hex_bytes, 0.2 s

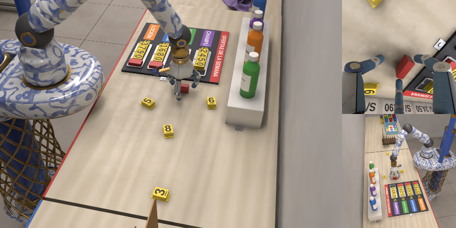R 37 916 1125, 4 98 17, 24 -17 96, 75, tips 0 -45 147, 39 23 147, -39 23 147. Base. Camera 945, 0 68 73, 100 0 0

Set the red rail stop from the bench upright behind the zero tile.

7FD8018248008008007A2800800800800800800800800800800800800
